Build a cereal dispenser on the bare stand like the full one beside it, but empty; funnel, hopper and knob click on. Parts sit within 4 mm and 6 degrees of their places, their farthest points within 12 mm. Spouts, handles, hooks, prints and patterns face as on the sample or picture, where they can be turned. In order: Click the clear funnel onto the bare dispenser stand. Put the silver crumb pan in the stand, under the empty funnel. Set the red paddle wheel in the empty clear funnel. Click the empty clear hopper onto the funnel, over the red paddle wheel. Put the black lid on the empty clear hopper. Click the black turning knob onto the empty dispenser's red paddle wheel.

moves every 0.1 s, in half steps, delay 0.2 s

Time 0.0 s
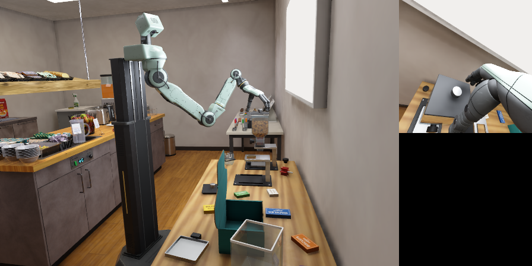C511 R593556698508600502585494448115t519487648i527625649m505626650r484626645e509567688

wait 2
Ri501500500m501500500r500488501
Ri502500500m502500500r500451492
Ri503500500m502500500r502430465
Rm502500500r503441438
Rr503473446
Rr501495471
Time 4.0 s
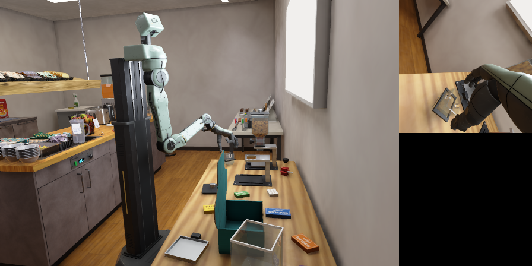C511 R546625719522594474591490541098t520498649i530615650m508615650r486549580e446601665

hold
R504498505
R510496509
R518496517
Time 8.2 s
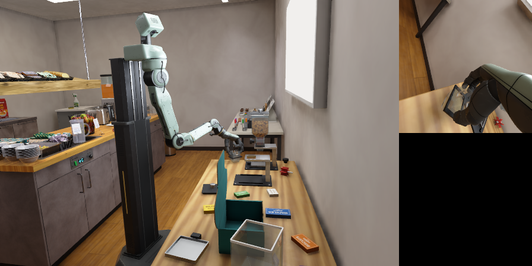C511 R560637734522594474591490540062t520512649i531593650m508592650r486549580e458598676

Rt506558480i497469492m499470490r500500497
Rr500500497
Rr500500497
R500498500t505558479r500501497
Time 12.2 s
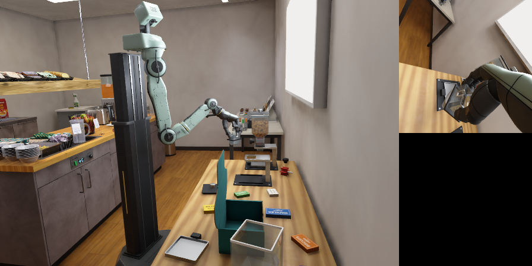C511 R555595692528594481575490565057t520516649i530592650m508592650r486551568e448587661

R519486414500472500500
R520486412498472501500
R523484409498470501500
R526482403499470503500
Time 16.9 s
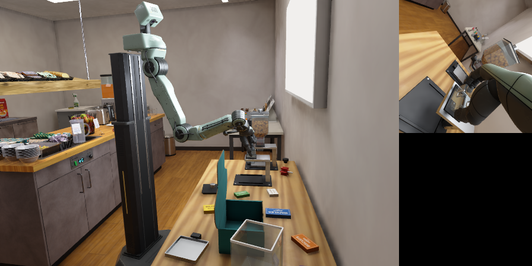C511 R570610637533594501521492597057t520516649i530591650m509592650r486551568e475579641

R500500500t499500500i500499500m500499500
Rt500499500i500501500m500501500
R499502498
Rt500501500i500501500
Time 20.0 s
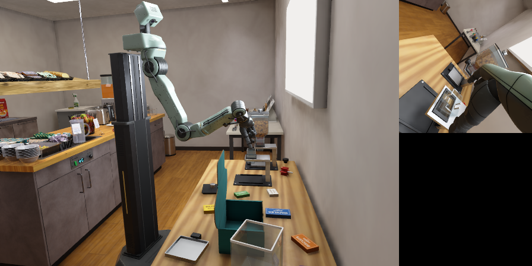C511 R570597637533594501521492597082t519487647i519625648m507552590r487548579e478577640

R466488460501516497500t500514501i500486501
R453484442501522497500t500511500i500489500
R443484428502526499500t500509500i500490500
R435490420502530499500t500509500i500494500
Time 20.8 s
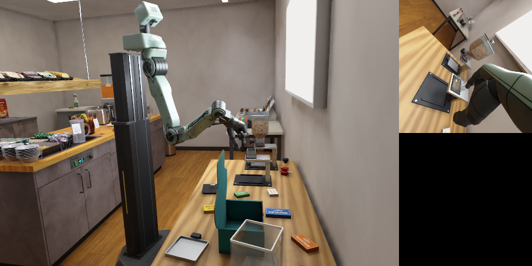C511 R549594611534593491553488584047t519510649i519600650m507552590r487548579e461582638

R434530421498532501500t501510499i501489499m500500498r500500499
R435532420498532501500t500500499i500499500m501500500r500500501
R437536420498530501500t500501500i500502500
R437536420498530501500m500500501r500500501
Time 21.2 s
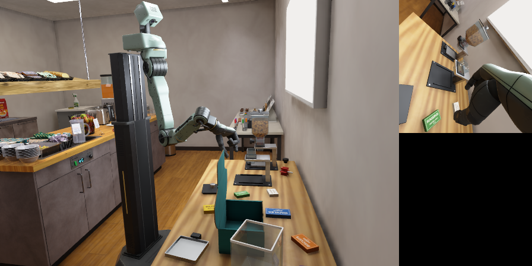C511 R536599595533593485569487571038t520515649i520593649m508552589r487548579e453584640

R439534419498532501500
R438532417498532501500
R438530415498532501500
R440530416498532501500
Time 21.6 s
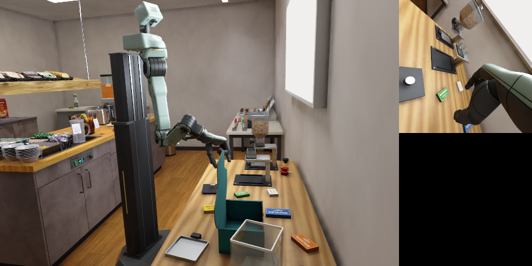C511 R522607577529593478583487553043t520513649i520598650m508552590r487548580e447585641

R441528414496532502500
R441528414496532502500
R443530413498532501500
R445530412499532503500
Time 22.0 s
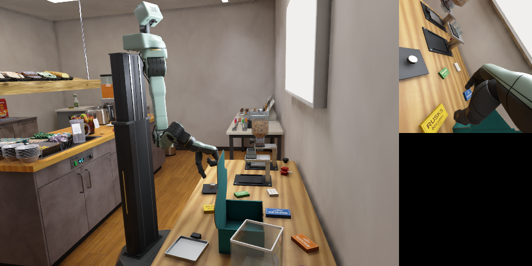C511 R509613558523593471594487532043t520513649i520598650m508552590r487548580e444585639

R448530409499532503500
R454532407499532503500
R459534404499532503500
R466534401499532503500
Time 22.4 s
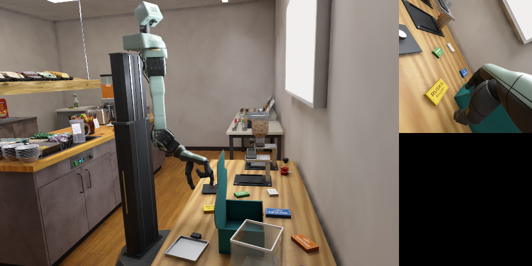C511 R497619538515593467599487509043t520513649i520598650m508552590r487548580e443584634

R477534399502532504500
R484532396502534504500
R492530395500534504500
R499528397500532504500
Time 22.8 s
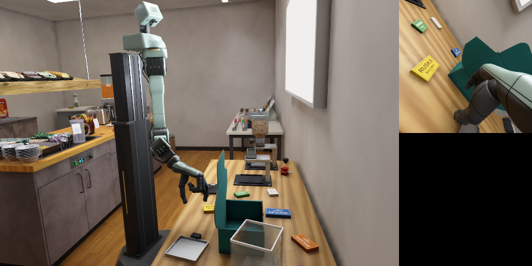C511 R490627516505594466598489485043t520513649i520598650m508552590r487548580e443580622

R506524403499528503500
R508522419499522503500
R506526452499514503500
R506526483
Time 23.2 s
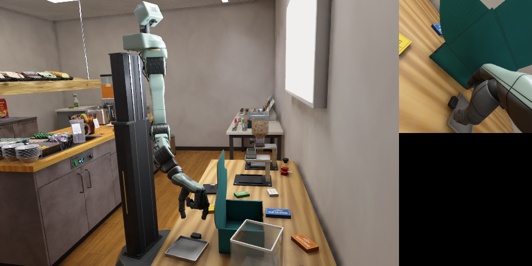C511 R489634493495594467592491461043t520514649i520598650m508552590r487548580e447570603

R504516498
hold
hold
hold
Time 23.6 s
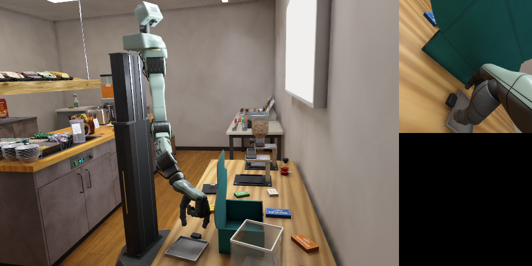C511 R489637491494594467591492459043t520514649i520598650m508552590r487548580e448568601

hold
R504512498t500504500i500496500
R506524500t500506500i500495500
R504538500i500495500
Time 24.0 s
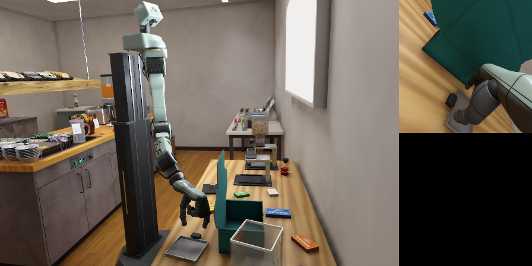C511 R490638490494594467591492459042t520514649i520598650m508552590r487548580e448569601

R504546498t500504500i500495500
R504540498t500504500i500495500
R502526499t500504500i500496500
R499514503t500504500i500496500
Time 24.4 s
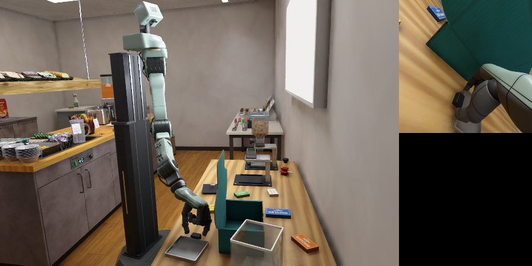C511 R491646490494594467591492459033t520520649i520591650m508552590r487548580e449566598

Rt500504500i500496500
R500500500t500504500i500496500
Rt500504500i500496500
Rt500505500i500496500
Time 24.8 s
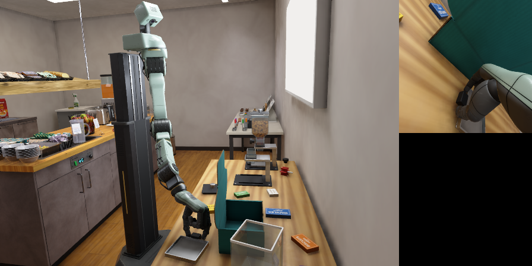C511 R491649490494594467591492459026t519525649i520587650m508552590r487548580e450565596

Rt500505500i500496500
Rt500505500i500496500
Rt500500499i500496500
Rt501519495i502481495m500500498r500500498
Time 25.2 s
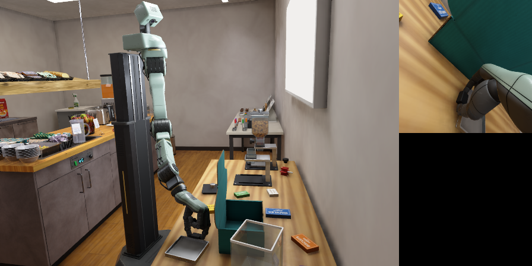C511 R491649490494594467591492459019t520530649i520583650m508552590r487548580e450565596

Rt504539485i507462485m500500496r500500496
Rt507554473i510451473
Rt507553474m500500496r500500496
Rt507553474i511450473m500500496r500500497
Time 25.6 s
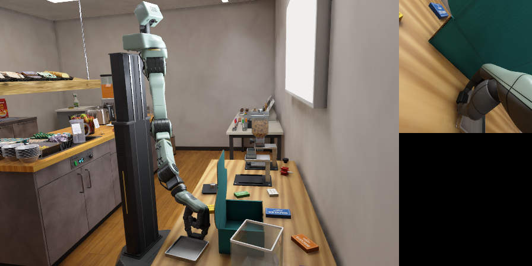C511 R491649490494594467591492459015t520532648i520580650m508552587r487548577e450565596

Rt507551475i511448472m500500496r500500497
R500496500t506549476m500500496r500501497
R500486500
R499474503500498500500t506547476i512445471m500500496r500501497
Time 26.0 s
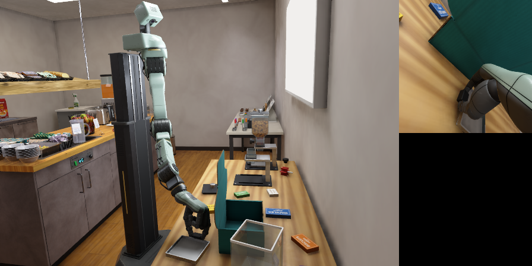C511 R491649490494594467591492459013t520536648i520584649m508552581r487549573e450565596

R497466520500494500500
R496462543500488500500m500501497r500501497
R495464562498482501500
R494468576498478501500
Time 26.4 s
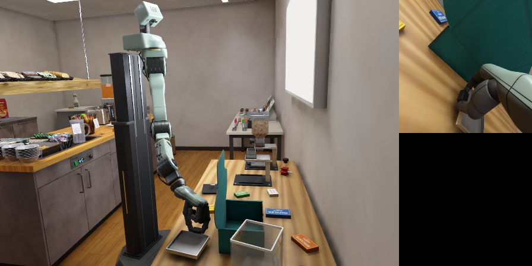C511 R490643493495594467592492462013t520536648i520584649m508553578r487550570e449568600

R492474587500476500500m500501499r500502499
R493474595500474500500
R495476604500470500500
R498480607500470500500
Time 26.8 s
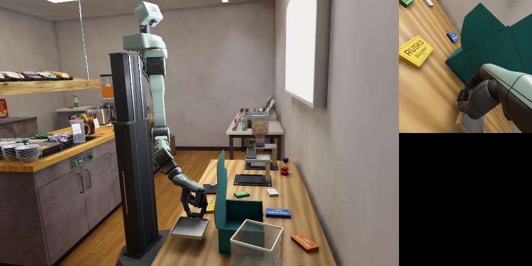C511 R489635513501594465598492481014t520536648i520584649m508554576r486552568e444579619

R499484608500470500500
R502488607500470500500
R505492608500470500500
R509496608502468499500
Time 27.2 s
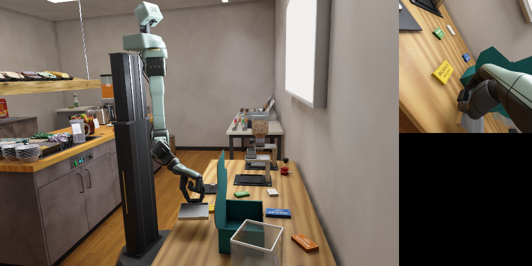C511 R489631536509593465600492503014t520536648i520584649m508554576r486552568e441584635

R515498606502468499500
R523500605500468500500
R531502604500468500500
R541502600500466500500
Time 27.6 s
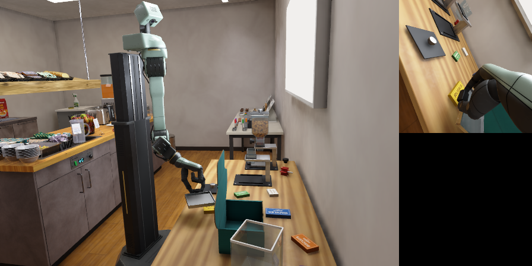C511 R492631560516593468596492526014t520536648i520584649m508554576r486552568e439587650

R548502597500464500500
R555500592501464497500
R559498588501464497500
R563496587499464498500
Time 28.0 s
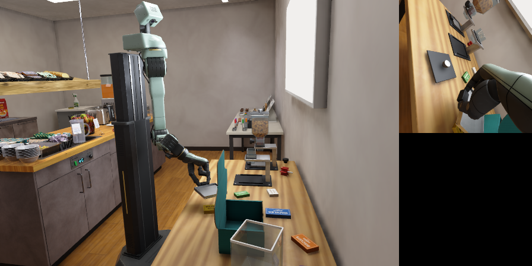C511 R502631581524593472586493550014t520536648i520584649m508554576r486552568e438587659

R565496586499462498500
R565496586501462497500
R563498587501464497500
R559502588501464497500
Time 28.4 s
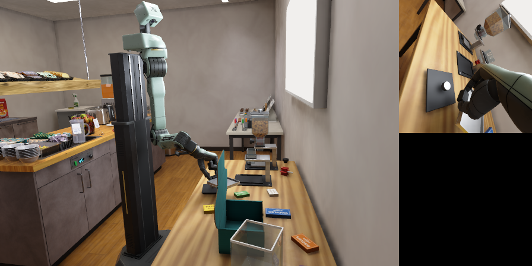C511 R516630600531593479570493571014t520536648i520584649m508554576r486552568e437587660

R556508591501462497500
R555514592502462495500
R552520591502464495500
R550524592501464497500
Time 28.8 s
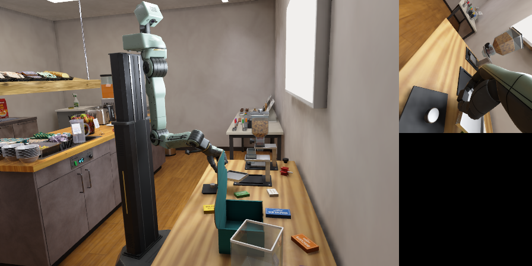C511 R528632620536593488548493588014t520536648i520584649m508554576r486552568e437587659

R549528588501466497500
R547530574503470497500
R541528554503476497500
R533522528
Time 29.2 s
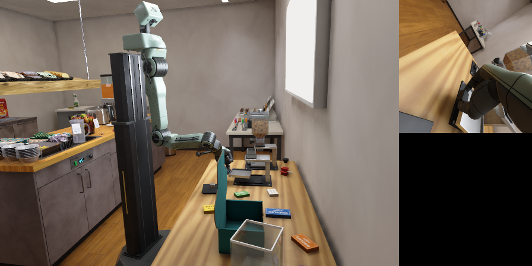C511 R537637637538592496527493596014t520536648i520584649m508554576r486552568e440587657

R526514505501496497500
R512506497
R504502498t505546477
hold
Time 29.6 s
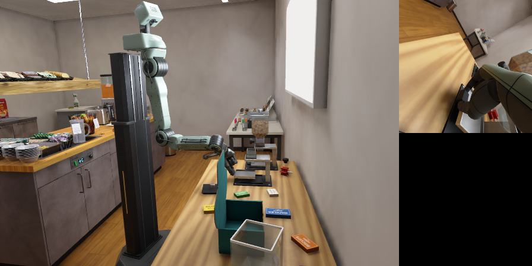C511 R544641642539592500519492598014t520536648i520584649m508554576r486552568e446587654

hold
hold
R507504497
R517510493
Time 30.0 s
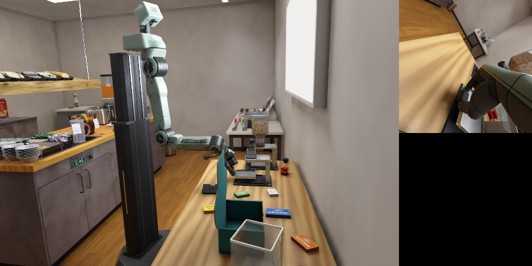C511 R544642642539592500519492598014t519536647i520584649m508554576r486552568e446587654

R524516490
R526518489501500502500
R523516493
R517514495
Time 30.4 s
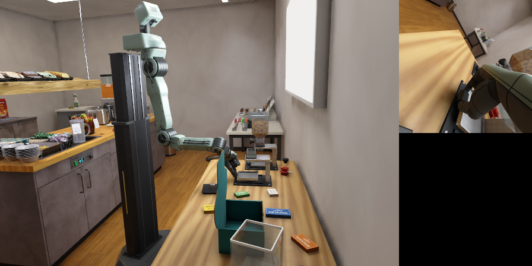C511 R549645641539592501519491598014t519536647i520584649m508554576r486552568e451586651

R514508497
R512502497
R507500497
R502500499
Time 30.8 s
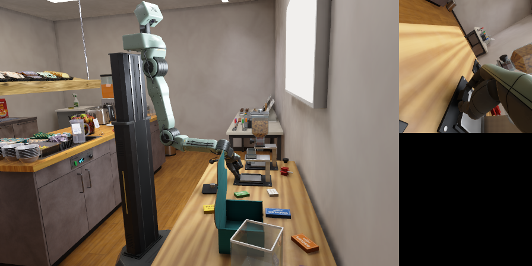C511 R552647640538592501519491598014t519536647i520584649m508554576r486552568e454585649

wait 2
R500500500t502525491i505469490
R500502500t501500500i500499500
Rt500500499i500501500
Rt500501500i500501500
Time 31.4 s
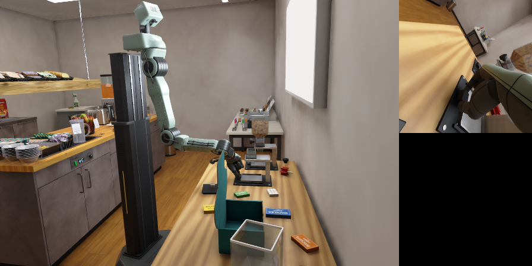C511 R552647640538592501519491598014t519536648i520583649m508554576r486552568e455585649

Rt500501500i500501500
Rt501500500
Rt500496500i500504500m500500501r500500501
R498498501t500487500i500510500m500499506r500498505
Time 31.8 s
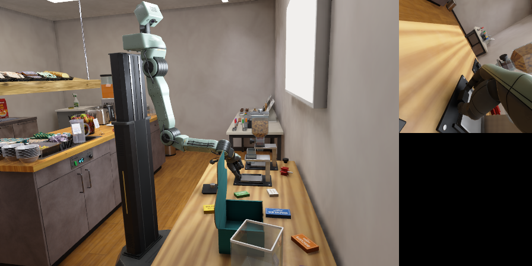C511 R552648640539592501519491598018t519534648i519587650m508554576r486552568e454585649

R490492502t500481500i500513500m500499507r500499506
R480482504t501483500i500512500m500500507r500499506
R465464510500502500500t500488500i500511500m500500507r500499506
R457448515501506502500t500491501i500510501m500499506r500498505
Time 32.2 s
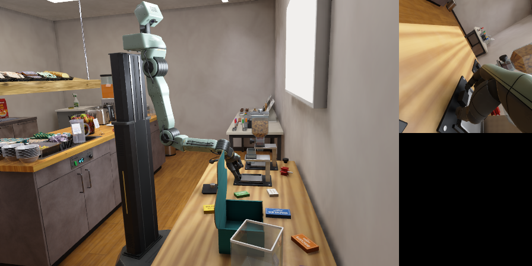C511 R551646640539592500519491598038t519519648i519598650m508553582r487551573e454586650

R470432527500516504500t500491501i500511500r500498504
R493422535499528507500t500490500i500510500m500500502
R511418537500534511500t500490500i500510500m500500501
R518416534502536510500t500489500i500510499
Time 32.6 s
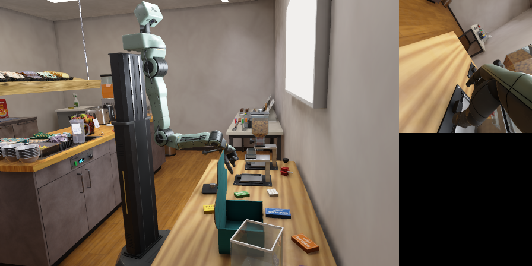C511 R544634644537593497528492596058t519506649i519612650m508552589r487549579e445587655

R528416527502536510500t500492500
R534420521503534512500i500502500
R544424512505534511500i500499500
R550432506505534511500i500498500
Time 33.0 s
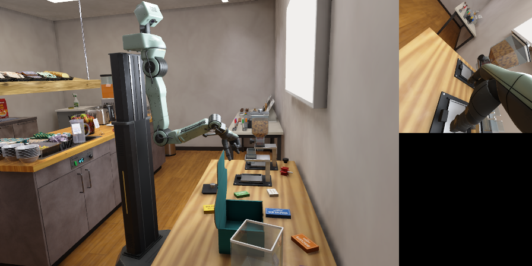C511 R548615651526596488554496584075t519493649i519623649m508552589r487548579e443587657

R556438501505534511500i500498501
R561442495505534511500i500498501
R564448487503534512500
R567454484503534512500
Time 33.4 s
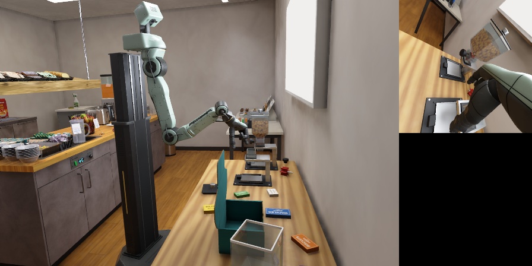C511 R561599651513598485576500565075t519493649i519621650m508552589r487548579e461584653

R569458483505534513500
R568460481505534513500
R569462479503534512500
R569462479503534512500
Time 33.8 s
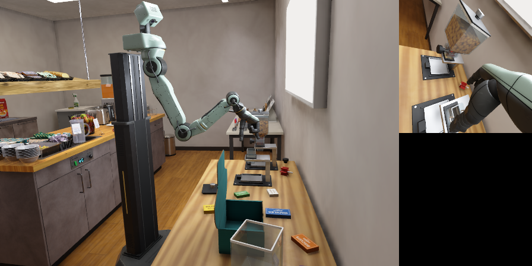C511 R575590648498599487590507543074t519493649i519620650m508552589r487548579e480578651

R569458479503532512500
R569458479503532512500
R569458479503534512500
R567458479502534510500
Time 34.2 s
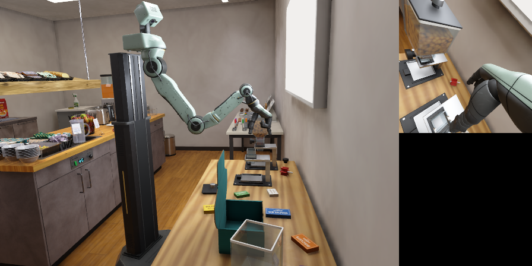C511 R590581643485599492597516519074t519493649i519620650m508552589r487548579e499566649

R565460480502532510500
R558464483501528508500
R542472487502522504500
R525484492501514502500
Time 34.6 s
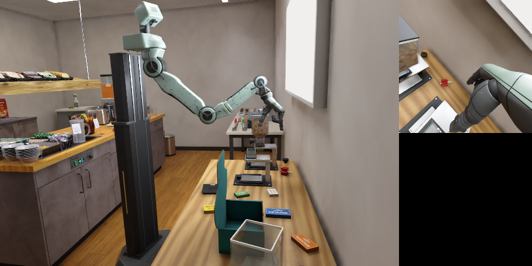C511 R604572639475597499597525496074t519493649i519620650m508552589r487548579e515552647

R511494495
hold
hold
hold
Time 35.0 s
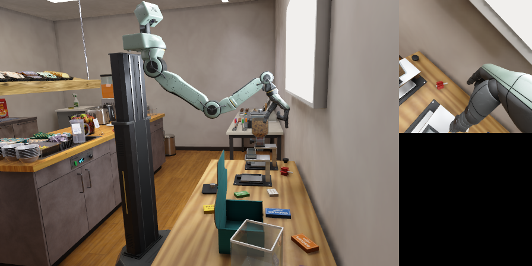C511 R607570638474596501596526490074t519493649i519620650m508552589r487548579e518548647

R500508500e498510501
R499522498e500524500
R497538499e500538500
R500550500e498544501
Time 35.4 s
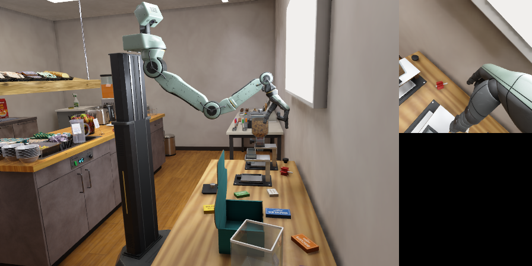C511 R607572638474597500596526490074t519493649i519620650m508552589r487548579e518548647

R500550500e498544501
R500546500e498542501
R500538500e500540500
R500538500e500540500
